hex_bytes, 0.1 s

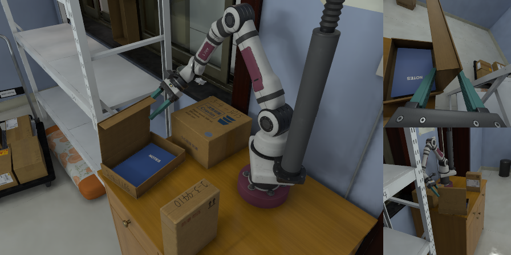R -161 595 921, -74 60 -30, -54 -27 80, 50. Camera 768, 0 59 81, 100 0 0

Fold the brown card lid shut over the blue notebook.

7E478E7E082F7C1714600
